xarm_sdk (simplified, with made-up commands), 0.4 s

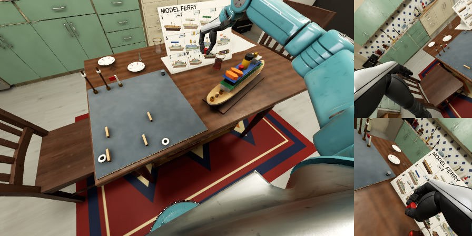R 678 -408 149, 0 -1 -100, 97 26 0, 7, tips 15 35 124, 24 55 125, 6 58 125. L 417 380 399, 0 0 -100, -100 0 0, 96, tips 15 12 123, 21 -106 124, 4 -106 125. Base. Head -26 54. Camera 202 -32 440, 52 -25 -81, -43 -90 0
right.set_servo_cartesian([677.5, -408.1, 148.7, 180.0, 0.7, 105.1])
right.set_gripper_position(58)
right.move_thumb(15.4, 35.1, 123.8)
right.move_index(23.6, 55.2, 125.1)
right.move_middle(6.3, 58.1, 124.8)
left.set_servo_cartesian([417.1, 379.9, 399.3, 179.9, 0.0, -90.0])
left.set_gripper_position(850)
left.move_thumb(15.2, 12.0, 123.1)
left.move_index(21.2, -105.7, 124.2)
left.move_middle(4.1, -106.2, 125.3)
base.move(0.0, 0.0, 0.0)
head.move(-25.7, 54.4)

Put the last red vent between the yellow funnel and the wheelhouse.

right.set_servo_cartesian([605.7, -481.7, 183.2, 180.4, 0.8, 111.3])
right.set_gripper_position(0)
right.move_thumb(16.1, 44.9, 120.6)
right.move_index(22.5, 50.5, 123.2)
right.move_middle(6.0, 52.8, 122.7)
left.set_servo_cartesian([417.1, 379.9, 399.8, 180.0, 0.0, -90.0])
base.move(0.1, 0.2, 0.0)
head.move(-25.6, 54.4)
